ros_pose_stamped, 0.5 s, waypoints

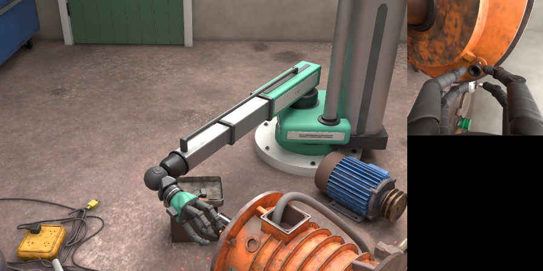R 394 916 282, -71 66 -24, -19 16 97, 28, tips 18 -22 146, 18 22 146, -18 22 146, -18 -22 146. Camera 349 1907 1184, 6 -86 -51, -100 -6 -1
pose: {position: {x: 0.3935, y: 0.9155, z: 0.2824}, orientation: {x: 0.319, y: -0.722, z: -0.566, w: 0.239}}
gripper: {position: 0.0282}
thumb: {thumb_x: 0.0181, thumb_y: -0.0222, thumb_z: 0.1463}
index: {index_x: 0.0184, index_y: 0.0220, index_z: 0.1464}
middle: {middle_x: -0.0184, middle_y: 0.0223, middle_z: 0.1463}
ring: {ring_x: -0.0184, ring_y: -0.0217, ring_z: 0.1462}

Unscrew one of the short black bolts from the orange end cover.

pose: {position: {x: 0.3927, y: 0.9091, z: 0.2687}, orientation: {x: 0.010, y: -0.806, z: -0.410, w: 0.427}}
gripper: {position: 0.0285}
thumb: {thumb_x: 0.0181, thumb_y: -0.0221, thumb_z: 0.1463}
index: {index_x: 0.0184, index_y: 0.0222, index_z: 0.1471}
middle: {middle_x: -0.0184, middle_y: 0.0225, middle_z: 0.1462}
ring: {ring_x: -0.0184, ring_y: -0.0218, ring_z: 0.1462}
